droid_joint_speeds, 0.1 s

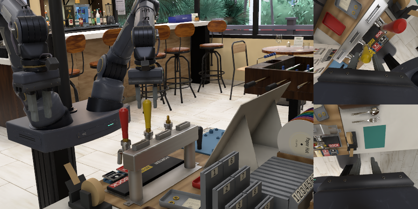R joints 1 15 -22 86 -14 73 -19, 431 -412 311, 0 0 -100, 0 -100 0, 30. L joints -23 46 19 77 -30 74 -3, 477 -41 262, 0 0 -100, -80 -60 0, 41. Torso joints 572. Base. Camera 1292 -952 579, -63 74 -25, 77 64 -4

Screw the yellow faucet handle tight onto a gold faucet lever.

[0.00, 0.00, 0.00, 0.00, 0.00, 0.00, 0.00, 0.73, -0.30, -0.07, -0.50, 0.02, 0.34, -0.11, 1.97, 0.62, 0.000, 0.000, 0.000, 0.00]
